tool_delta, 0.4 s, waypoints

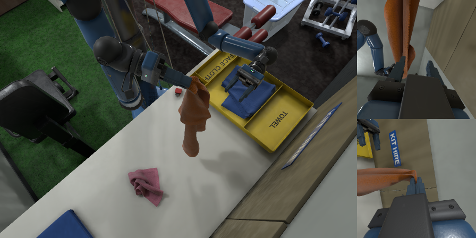R 0 515 340, 92 28 -28, 22 -95 -22, 5. L 187 746 437, -67 5 -74, 74 0 -67, 57. Base. Camera 1206, -4 91 41, 100 4 0

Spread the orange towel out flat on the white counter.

R505498494501513495495 L488495498501497500497 B500500500
